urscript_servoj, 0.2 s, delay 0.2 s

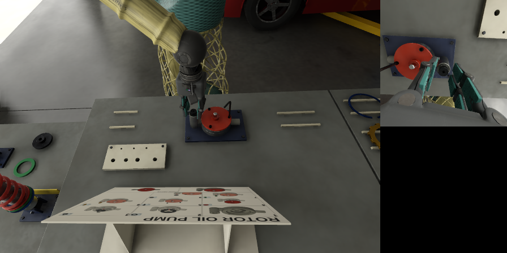R joints 134 44 28 114 -69 -55 85, 669 -303 103, -1 0 -100, -63 -78 0, 36. Torso joints 666. Base. Camera 1091 -475 632, -55 20 -81, 42 91 -6
servoj([2.3444, 0.7603, 0.4849, 1.9929, -1.1968, -0.9572, 1.4849])
rq_move(172)
set_torso([0.666])
set_base([0.000, 0.000, 0.0000])

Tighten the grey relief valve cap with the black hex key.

servoj([2.3881, 0.7544, 0.5156, 1.9801, -1.1379, -1.0113, 1.5126])
set_base([0.000, 0.000, -0.0005])
